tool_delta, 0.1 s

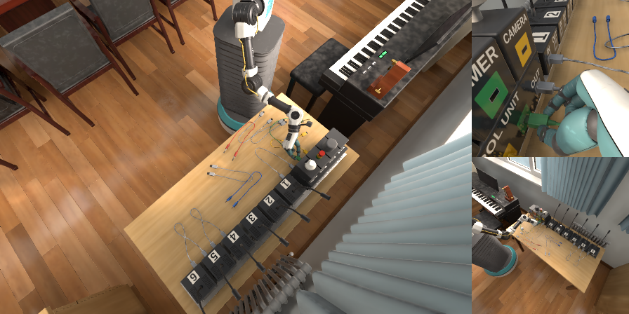R 328 1149 430, 46 71 -53, -75 0 -66, 4, tips 16 34 124, 17 61 125, 7 45 63, -10 43 56, -22 42 51. Base. Camera 1199, 0 94 35, 100 0 0

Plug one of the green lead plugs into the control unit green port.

R503499502500501500496t506519493i502480492r500500500l500500500 B500500500
